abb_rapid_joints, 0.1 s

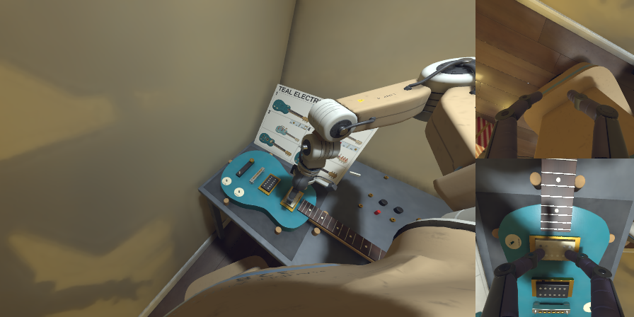R joints 99 51 -115 129 -72 -7 46, 283 -308 835, -2 1 -100, -50 86 2, 31, tips 0 -24 146, 0 24 146. L joints 17 28 -121 53 1 -22 -96, 50 331 430, 0 0 -100, 84 -54 0, 40, tips 0 28 146, 0 -28 147. Torso joints 476. Base. Head -20 49. Camera 95 -27 1343, 62 -23 -75, -34 -94 0
T_ROB_R: MoveAbsJ [99.4,51.2,-114.8,129.2,-72.0,-6.9,45.6], vmax, fine, tool0;
T_ROB_R: g_MoveTo 31.4;
T_ROB_R: Set_thumb [0.0,-24.1,145.8];
T_ROB_R: Set_index [0.0,23.9,146.2];
T_ROB_L: MoveAbsJ [16.7,28.1,-120.6,53.2,0.6,-21.6,-96.3], vmax, fine, tool0;
T_ROB_L: g_MoveTo 39.8;
T_ROB_L: Set_thumb [0.0,28.4,146.0];
T_ROB_L: Set_index [0.0,-27.9,146.5];
Set_torso [475.9];
Set_base [0.0,0.0,0.0];
Set_head [-20.1,48.6];

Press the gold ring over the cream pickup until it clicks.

T_ROB_R: MoveAbsJ [98.7,51.0,-115.0,128.8,-71.6,-7.5,45.2], vmax, fine, tool0;
T_ROB_R: g_MoveTo 31.8;
T_ROB_R: Set_thumb [0.0,-24.4,145.8];
T_ROB_R: Set_index [0.0,24.3,146.3];
T_ROB_L: g_MoveTo 40.0;
T_ROB_L: Set_index [0.0,-28.3,146.3];
